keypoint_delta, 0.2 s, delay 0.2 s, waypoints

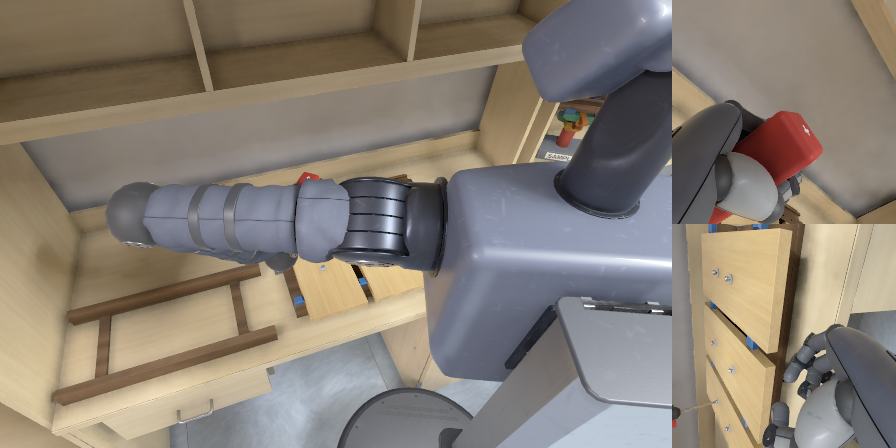R 274 769 491, -91 -12 40, 22 68 70, 10, tips 18 29 106, 18 65 108, 6 43 74, -10 40 66, -22 39 59. L -32 616 715, 76 2 65, 65 0 -76, 1, tips 20 -40 119, 22 -58 123, 4 -54 121, -12 -56 121, -27 -71 109. Base. Camera 1624, 0 72 69, 100 -1 0

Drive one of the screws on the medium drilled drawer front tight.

R499500501501502503499496496t500500500i500500500m500500500r500500500l501500500 L496506501502498498509499492t500476489i498514495m500500500r500499500l500503500 B500500500
